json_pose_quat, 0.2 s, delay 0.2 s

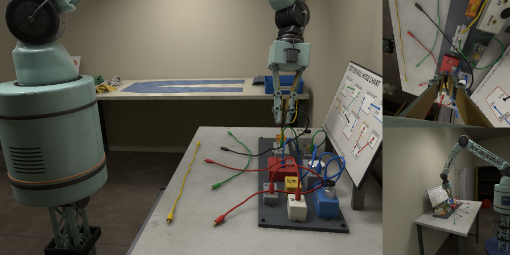R 185 -712 183, -39 9 -92, 10 -98 -14, 12. Base. Camera -886 -612 501, 93 18 -31, 17 -98 -5
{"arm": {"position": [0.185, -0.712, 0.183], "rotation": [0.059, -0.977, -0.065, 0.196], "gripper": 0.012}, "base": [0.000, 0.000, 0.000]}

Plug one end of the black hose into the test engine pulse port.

{"arm": {"position": [0.186, -0.713, 0.119], "rotation": [0.005, -0.978, 0.007, 0.208], "gripper": 0.000}}
